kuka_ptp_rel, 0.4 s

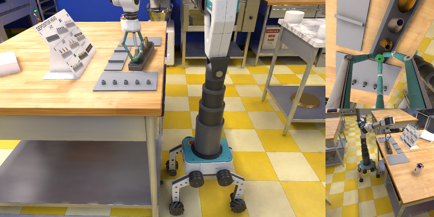R joints -56 139 52 116 -75 67 82, 416 -128 968, 0 0 -100, -95 30 0, 25, tips 0 -18 200, 17 8 199, -16 11 199. Torso joints 361. Base. Camera 306 1061 1438, -2 -83 -56, -100 4 -2

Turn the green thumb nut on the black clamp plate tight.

PTP_REL {A1 3.38, A2 1.54, A3 -4.22, A4 0.12, A5 2.66, A6 -3.09, A7 42.39}
GRIP(8.5)
SET_thumb({thumb_x 0.0, thumb_y 13.3, thumb_z -6.0})
SET_index({index_x -19.8, index_y -6.2, index_z -9.1})
SET_middle({middle_x 11.9, middle_y -14.3, middle_z -7.7})
SET_torso({t1 -1.6})
